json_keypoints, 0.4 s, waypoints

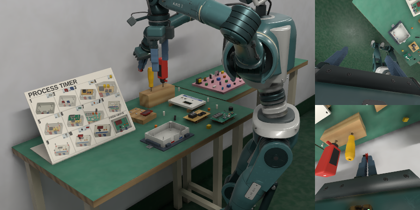R 597 -295 212, 39 -32 -86, 64 77 0, 6. L 321 345 438, 0 0 -100, 0 -100 0, 110. Base. Camera -17 1566 818, 26 -89 -38, -96 -26 -4
{"right": {"points": [550.2, -256.7, 316.0, 588.8, -305.1, 212.4, 605.3, -285.3, 212.5]}, "left": {"points": [321.3, 344.8, 558.3, 321.3, 279.7, 438.4, 321.3, 409.7, 438.3]}, "base": [0.0, 0.0, 0.000]}

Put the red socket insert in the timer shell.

{"right": {"points": [481.0, -188.9, 289.2, 535.3, -215.5, 185.1, 541.0, -196.0, 185.1]}, "left": {"points": [321.4, 344.7, 558.4, 321.5, 279.6, 438.4, 321.4, 409.6, 438.3]}, "base": [0.1, 0.1, 0.000]}
